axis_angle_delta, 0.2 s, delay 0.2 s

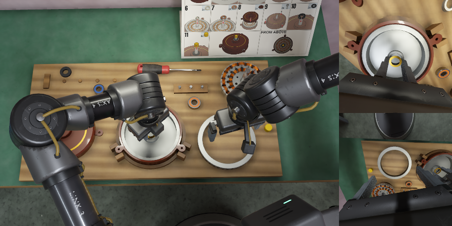R 379 -75 187, 0 0 -100, 0 100 0, 110. L 480 125 57, 0 0 -100, 46 -89 0, 33. Base. Camera 128 166 1088, 35 -10 -93, -28 -96 0

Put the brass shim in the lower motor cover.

right position: 0.0 0.0 0.0
left position: 0.0 0.0 -1.2; rotation: -0.69 -0.71 0.12 0.1; gripper: 2.8
